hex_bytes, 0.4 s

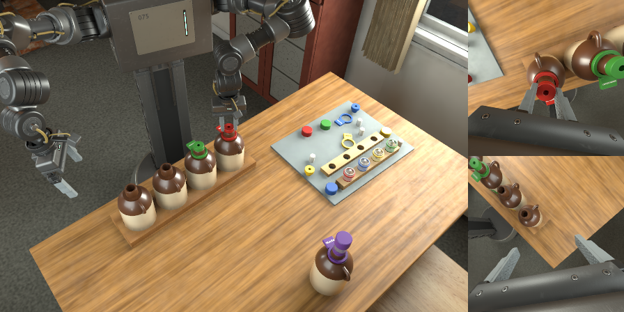R -419 844 657, 25 97 4, 14 0 -99, 110. L -16 1013 1002, 0 100 0, -99 0 -12, 34. Base. Camera 1234, 0 76 65, 100 0 0

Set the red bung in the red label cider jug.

8008008008008008000007F980180580080080095E800800800
